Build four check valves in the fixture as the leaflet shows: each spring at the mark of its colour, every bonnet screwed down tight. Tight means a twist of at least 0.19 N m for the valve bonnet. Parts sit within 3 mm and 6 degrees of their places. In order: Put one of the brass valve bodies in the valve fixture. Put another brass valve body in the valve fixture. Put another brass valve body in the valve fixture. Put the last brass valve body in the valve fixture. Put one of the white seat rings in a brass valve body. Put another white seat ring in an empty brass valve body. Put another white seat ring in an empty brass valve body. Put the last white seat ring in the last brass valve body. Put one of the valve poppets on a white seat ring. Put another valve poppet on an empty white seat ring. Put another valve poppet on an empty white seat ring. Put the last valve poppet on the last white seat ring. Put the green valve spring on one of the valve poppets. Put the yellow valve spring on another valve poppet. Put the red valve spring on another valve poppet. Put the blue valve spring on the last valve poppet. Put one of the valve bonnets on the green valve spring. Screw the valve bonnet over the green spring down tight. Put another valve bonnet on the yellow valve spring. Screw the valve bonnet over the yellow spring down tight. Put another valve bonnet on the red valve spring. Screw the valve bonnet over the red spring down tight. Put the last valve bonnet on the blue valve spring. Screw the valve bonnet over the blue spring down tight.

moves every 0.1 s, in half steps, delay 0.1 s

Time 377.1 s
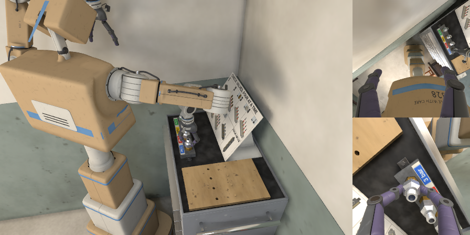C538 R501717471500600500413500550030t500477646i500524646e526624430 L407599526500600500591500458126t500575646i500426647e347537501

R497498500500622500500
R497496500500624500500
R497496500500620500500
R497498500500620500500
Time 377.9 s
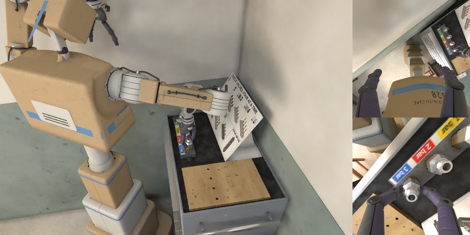C538 R501717471500600500569500572030t500477646i500524646e526626430 L407599526500600500591500458126t500575646i500426647e348537501

Rt500497500i500503500
Rt500495500i500505500
Rt500492500i500508500
Rt500493500i500506500
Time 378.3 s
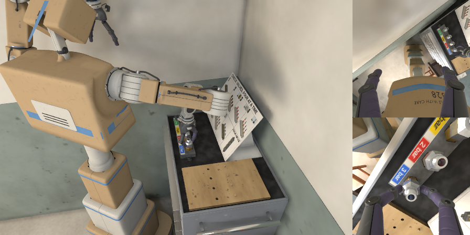C538 R501717471500600500573500568036t500474646i500527647e526626430 L407599526500600500591500458126t500575646i500426647e348537501

Rt500496500i500503500
R496498498500492500500
R496498498500454500500
R497496500500412500500
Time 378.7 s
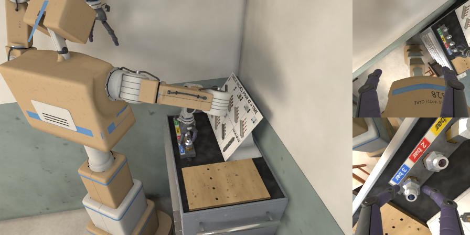C538 R501717471500600500569500572048t500467646i500532647e526626430 L407599526500600500591500458126t500575646i500426647e348537501

R497496500500392500500
R497496500500386500500e502492503
R496498498500384500500
R497498500500386500500
